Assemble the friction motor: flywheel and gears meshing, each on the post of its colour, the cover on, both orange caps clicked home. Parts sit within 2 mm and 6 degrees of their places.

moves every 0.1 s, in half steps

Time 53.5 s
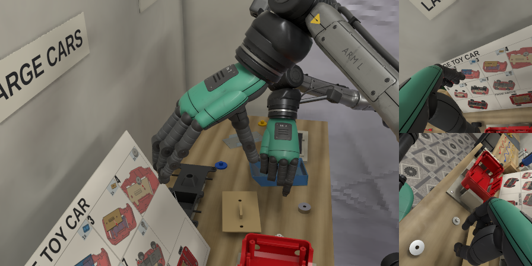C529 R541640439500600501490501401014t515527624i515567626m506543574r490540566l479539559e614619489 L501578371500600499599500516096t515512623i521394624m504394625r487393622l472396602e562554302

R485504449498460500500
R485516447498468500500
R482536438498480500500
R485550446500492500500
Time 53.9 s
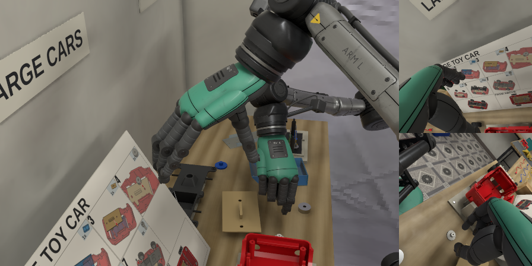C529 R538643428500600500512500401014t515527624i515567626m506543574r490540566l479539559e601619487 L501578372500600499599500516096t515512623i521394624m504394625r487393622l472396602e562554302

R492558471
R497550492
R500536500
R500520500
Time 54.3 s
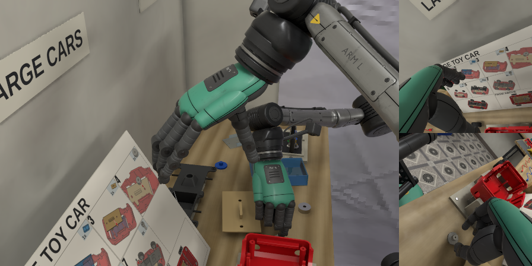C529 R537653424500600500513500401014t515527624i515567626m506543574r490540566l479539559e601621485 L501578371500600500599500516096t515512623i521394624m504394625r487393622l472396602e562554302

hold
R500500500
hold
hold
hold
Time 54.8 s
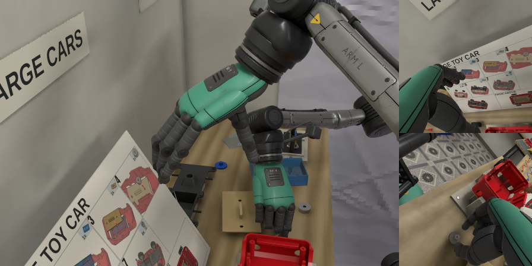C529 R537654424500600500513500401014t515527624i515567626m506543574r490540566l479539559e602621485 L501578371500600500599500516096t515512623i521394624m504394625r487393622l472396602e562554302

R504514501t500503500i500496500
R506526501t500505500i500494500
R504524499i500494500
R502512500t500504500i501494500
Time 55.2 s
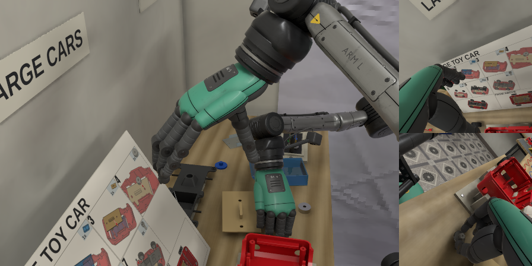C529 R537658424500600500513500401006t515531624i515562626m506543574r490540566l479539559e603621485 L501578371500600500599500516096t515512623i521394624m504394625r487393622l472396602e562554302

Rt500504500i501494500
R500500500t500504500i501494500
Rt500504500i500493500
Rt500499500i501493499
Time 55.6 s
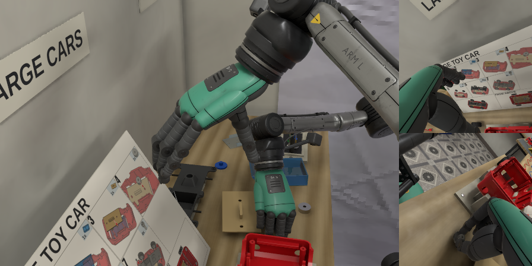C529 R537658424500600500513500401000t515534625i516556627m506543574r490540566l479539559e603621485 L501578371500600500599500516096t515512623i521394624m504394625r487393622l472396602e562554302

Rt500503499i500495498
R500500500t501507498i501495498m500500497r500500498l500501498
R500492500r500500497l500500497
R500478500t501508498i501495498m501500497r500500497
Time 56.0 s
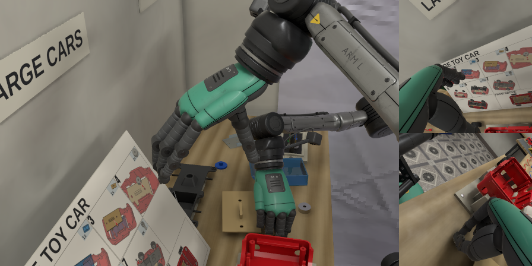C529 R537658424500600500513500401000t515535624i516555626m506543572r490540564l479539557e603621485 L501578371500600500599500516096t515512623i521394624m504394625r487393622l472396602e562554302

R500456500m501500497r500500497l500500498e492500499
R503438504
R508426527m500500497r500500497l500501498
R513428551500502500500
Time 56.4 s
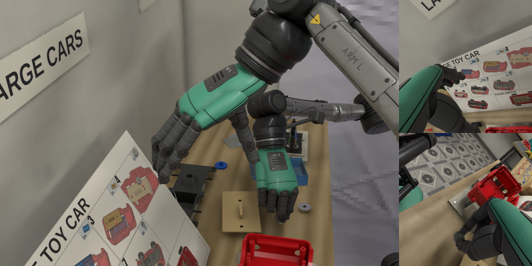C529 R538645428500600500513500401000t515535624i516555626m507543569r490540561l479540555e602620486 L501578371500600500599500516096t515512623i521394624m504394625r487393622l472396602e562554302

R513450555500514500500
R510476547500526498500m500501498r500501499l500501499
R509490539500536498500
R509494537500538500500
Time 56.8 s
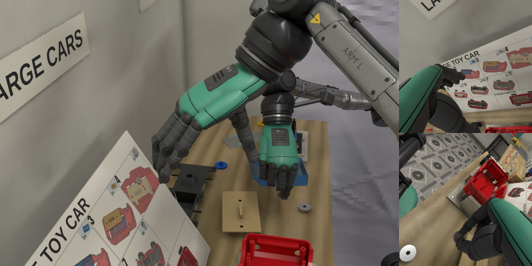C529 R540640437500600500493500400000t515535624i516555626m507544567r490541560l478541554e610618490 L501578372500600500599500516096t515512623i521394624m504394625r487393622l472396602e562554302

R509496541500538500500r499501499
R510496547500538500500
R513498557500538500500
R514498561500538500500e562504478
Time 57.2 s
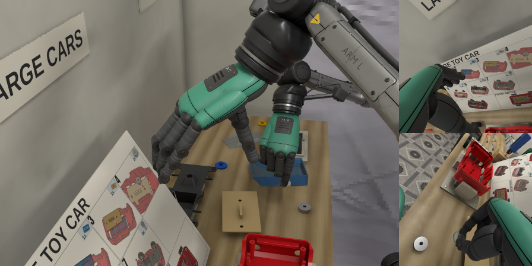C529 R543639447500600499467499406000t515535624i516555626m507544566r490541559l478541554e622618488 L501578371500600500599500516096t515512623i521394624m504394625r487393622l472396602e562554302

R515500565502538500500
R515500565502538500500
R515500565500538498500
R515500565500538498500
